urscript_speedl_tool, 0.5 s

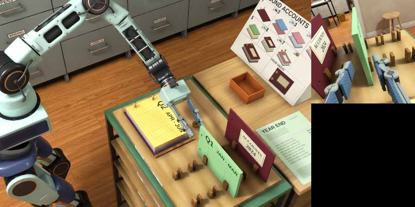R 139 1169 950, 47 34 -81, -86 -1 -51, 40. Base. Camera 1285, 0 74 68, 100 0 0

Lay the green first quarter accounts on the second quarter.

speedl(in_tool([0.000, -0.002, 0.071, 0.01, 0.00, 0.00]), a=5)
rq_move(204)
set_base([0.000, 0.000, 0.000])
